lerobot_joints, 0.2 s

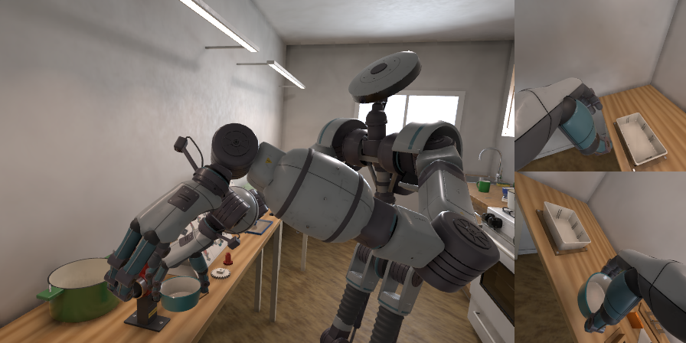R joints 69 7 -57 83 12 -103 58, 783 59 1009, -4 -19 -98, 97 -23 0, 100, tips 22 -2 154, 30 117 155, 6 120 154. L joints 79 39 -47 84 35 -83 83, 914 300 1202, 31 -29 -90, -69 -72 -1, 68, tips 21 -14 153, 30 -102 155, 6 -102 155. Torso joints 545. Base. Camera 976 801 1453, -47 -87 -17, -88 47 4
{"right_j1.pos": 69.0, "right_j2.pos": 7.4, "right_j3.pos": -57.5, "right_j4.pos": 83.1, "right_j5.pos": 12.0, "right_j6.pos": -102.9, "right_j7.pos": 57.6, "right_grip.pos": 84, "right_thumb_x.pos": 21.6, "right_thumb_y.pos": -2.2, "right_thumb_z.pos": 153.8, "right_index_x.pos": 29.9, "right_index_y.pos": 116.7, "right_index_z.pos": 155.0, "right_middle_x.pos": 5.9, "right_middle_y.pos": 119.8, "right_middle_z.pos": 154.5, "left_j1.pos": 78.9, "left_j2.pos": 38.9, "left_j3.pos": -47.0, "left_j4.pos": 84.2, "left_j5.pos": 34.7, "left_j6.pos": -83.4, "left_j7.pos": 82.7, "left_grip.pos": 57, "left_thumb_x.pos": 21.4, "left_thumb_y.pos": -13.6, "left_thumb_z.pos": 152.9, "left_index_x.pos": 30.1, "left_index_y.pos": -101.9, "left_index_z.pos": 154.6, "left_middle_x.pos": 5.7, "left_middle_y.pos": -101.7, "left_middle_z.pos": 154.6, "t1.pos": 544.6, "forward.pos": 0.0, "left.pos": 0.0, "turn_left.pos": 0.0}

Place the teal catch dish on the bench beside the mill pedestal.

{"right_j1.pos": 71.2, "right_j2.pos": 2.7, "right_j3.pos": -57.2, "right_j4.pos": 68.0, "right_j5.pos": 9.9, "right_j6.pos": -96.0, "right_j7.pos": 60.0, "right_grip.pos": 72, "right_thumb_x.pos": 21.7, "right_thumb_y.pos": 16.9, "right_thumb_z.pos": 155.6, "right_index_x.pos": 29.8, "right_index_y.pos": 104.0, "right_index_z.pos": 156.0, "right_middle_x.pos": 5.8, "right_middle_y.pos": 110.5, "right_middle_z.pos": 154.5, "left_j1.pos": 78.9, "left_j2.pos": 38.9, "left_j3.pos": -47.0, "left_j4.pos": 84.1, "left_j5.pos": 34.8, "left_j6.pos": -83.4, "left_j7.pos": 82.7, "left_grip.pos": 57, "left_thumb_x.pos": 21.5, "left_thumb_y.pos": -13.3, "left_thumb_z.pos": 153.0, "left_index_x.pos": 30.0, "left_index_y.pos": -102.1, "left_index_z.pos": 154.7, "left_middle_x.pos": 5.7, "left_middle_y.pos": -101.8, "left_middle_z.pos": 154.6, "t1.pos": 544.6, "forward.pos": -0.1, "left.pos": -0.1, "turn_left.pos": 0.0}
